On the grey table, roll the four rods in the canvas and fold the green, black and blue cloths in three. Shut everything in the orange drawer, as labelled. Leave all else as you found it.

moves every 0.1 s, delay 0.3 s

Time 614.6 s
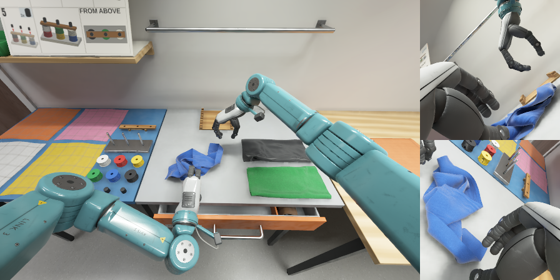C545 R517608365508600498402509519033t515523624i521572625m504571625e563557299 L489618322501562579499579438024t515473624i521434625m504434626e423581286 E500545

R504501493501499501500t500495500i500504500m500504500 L501491504494499500500t500505500i500494500m500494500e494497500
R508501487501498502500 L503482508487499500500t500503500i500497500m500497500e488493501
R509501485501498502500 L504480511485500500500t500507500i500493500m500493500
R507500487500498502500 L504484513485501500500t500506500i500494500m500495500
R505500490500498502500 L503489517485500500500i500495500
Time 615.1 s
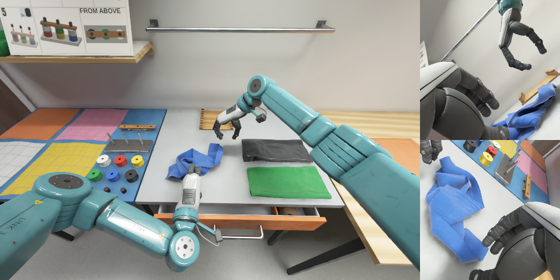C545 R518609363508600499402508518038t515521624i521574625m504573625e566559298 L489616323501567575500575433029t515475624i521431625m504431626e422580286 E500545

R504501493500498502500 L504493519484500500500
R503501495500499502500 L504496521484500500500
R501501496500499502500 L503497522485500500500
R502501497500498501500 L503498523485500500500e501484508
